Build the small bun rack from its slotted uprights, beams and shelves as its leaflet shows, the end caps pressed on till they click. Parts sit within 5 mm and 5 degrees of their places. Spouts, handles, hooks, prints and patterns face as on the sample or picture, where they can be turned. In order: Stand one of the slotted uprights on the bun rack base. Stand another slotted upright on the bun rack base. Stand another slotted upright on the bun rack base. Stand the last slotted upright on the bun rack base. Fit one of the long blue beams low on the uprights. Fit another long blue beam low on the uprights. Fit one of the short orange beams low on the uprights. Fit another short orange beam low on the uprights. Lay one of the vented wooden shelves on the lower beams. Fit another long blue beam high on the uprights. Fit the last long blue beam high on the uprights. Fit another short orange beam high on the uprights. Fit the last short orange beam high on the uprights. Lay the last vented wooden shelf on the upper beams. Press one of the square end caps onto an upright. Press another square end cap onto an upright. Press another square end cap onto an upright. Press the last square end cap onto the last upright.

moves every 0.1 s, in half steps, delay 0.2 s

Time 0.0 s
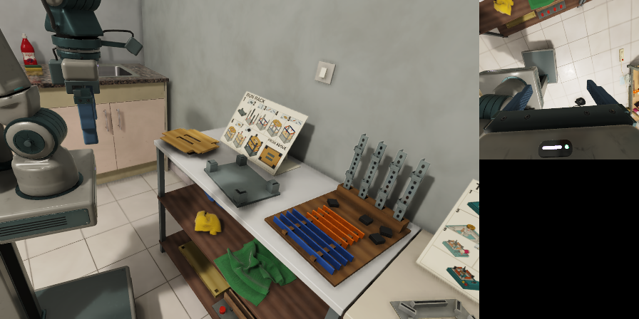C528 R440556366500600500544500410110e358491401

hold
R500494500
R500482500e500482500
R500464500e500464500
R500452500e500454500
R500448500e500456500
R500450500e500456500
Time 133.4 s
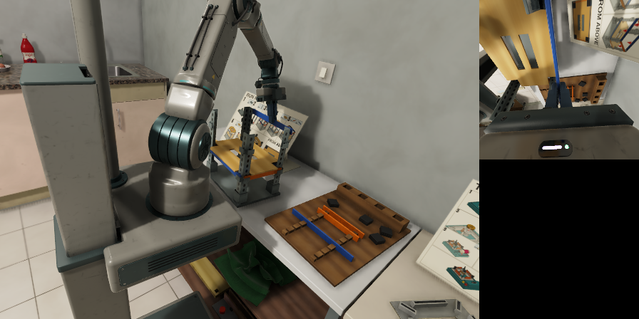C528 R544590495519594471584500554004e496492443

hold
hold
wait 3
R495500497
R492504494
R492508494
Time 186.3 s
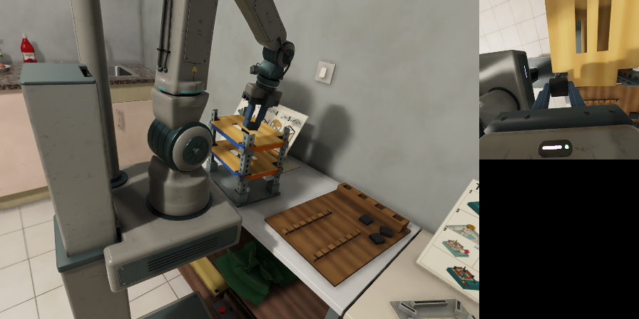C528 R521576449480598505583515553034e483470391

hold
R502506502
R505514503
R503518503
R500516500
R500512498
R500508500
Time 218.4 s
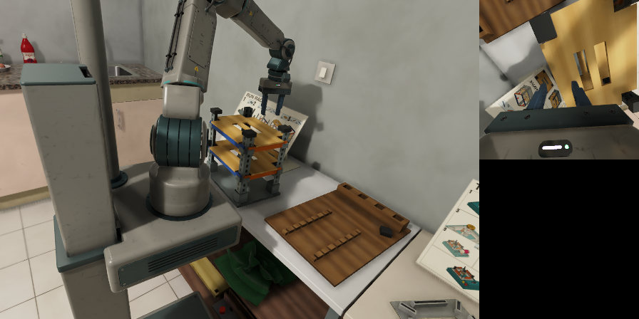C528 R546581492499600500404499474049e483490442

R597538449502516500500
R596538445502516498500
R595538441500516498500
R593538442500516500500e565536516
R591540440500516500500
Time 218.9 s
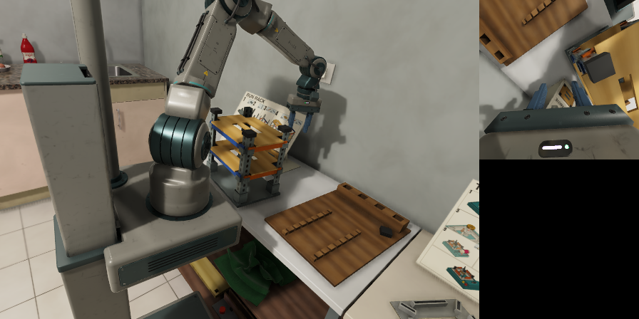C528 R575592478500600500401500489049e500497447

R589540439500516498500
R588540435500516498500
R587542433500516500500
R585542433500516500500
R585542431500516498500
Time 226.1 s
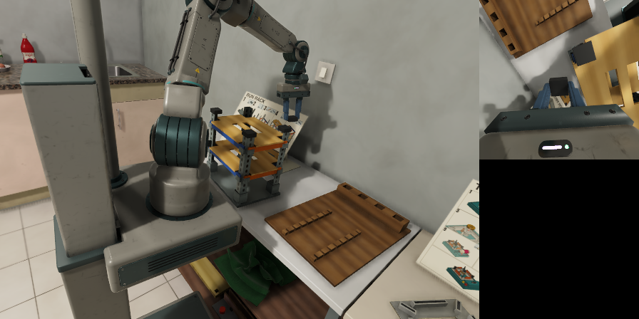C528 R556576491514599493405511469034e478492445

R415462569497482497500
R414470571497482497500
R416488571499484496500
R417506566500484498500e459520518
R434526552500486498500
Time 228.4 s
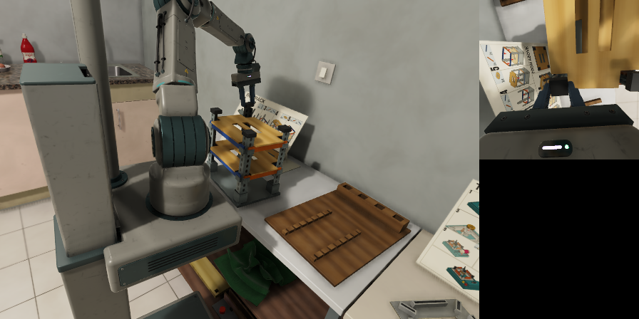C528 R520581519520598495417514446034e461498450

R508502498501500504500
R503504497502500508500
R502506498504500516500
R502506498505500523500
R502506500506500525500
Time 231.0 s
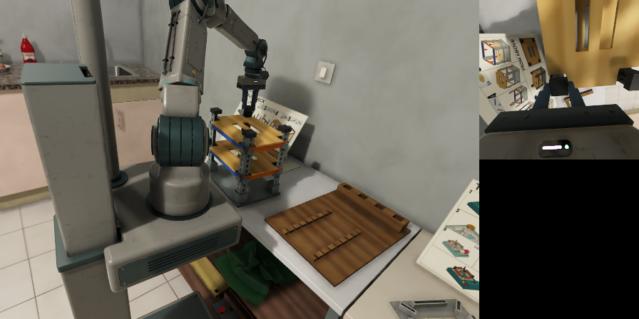C528 R521583519500600500416500446034e471497450

hold
hold
hold
hold
R502476500
R502450498
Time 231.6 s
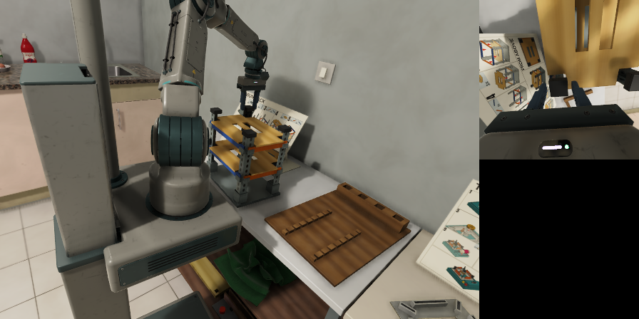C528 R521584519500600501416500446049e471497450

R498418492
R495400487
R489394472
R486400456e488460445
R482428438
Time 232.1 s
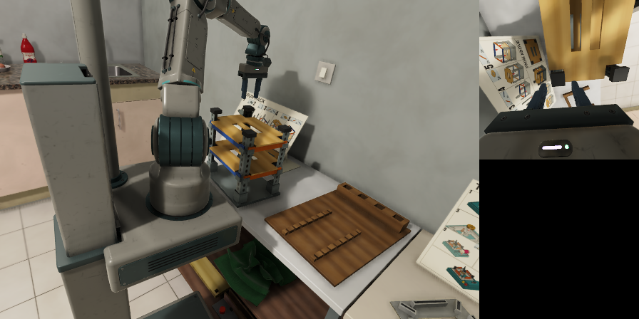C528 R520563516500600501416500446049e471490442

R478460431
R480496439498500500500
R485520454
R490532476
R496528491
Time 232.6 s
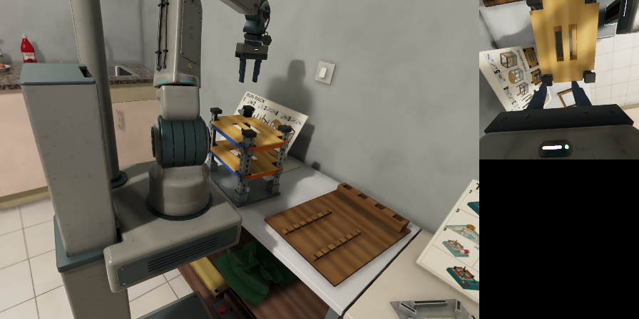C528 R515554502500600501416500446049e469481427

R499518496
hold
hold
hold
hold
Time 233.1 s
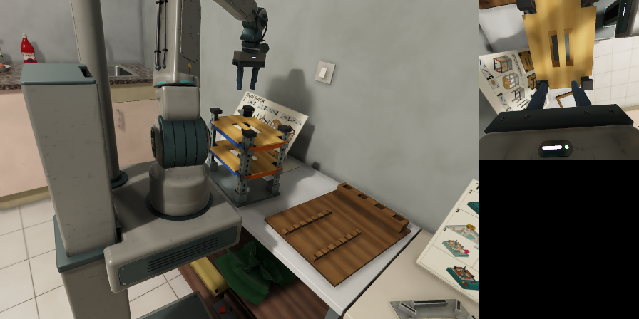C528 R515559499500600500416500446049e468480427

hold
hold
hold
hold
hold
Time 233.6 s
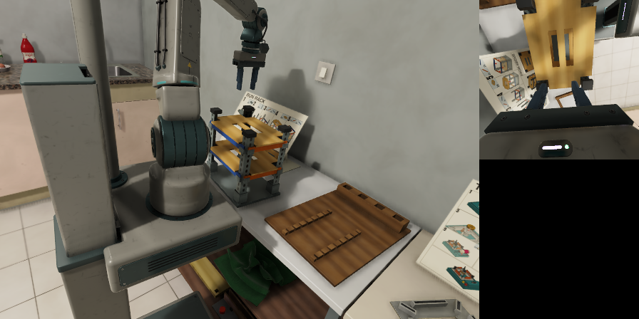C528 R515559500500600500416500446049e468480427

hold
hold
hold
hold
hold
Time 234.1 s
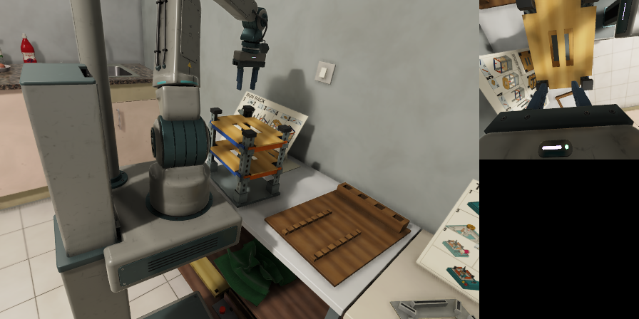C528 R515559500500600500416500446049e468480427

done
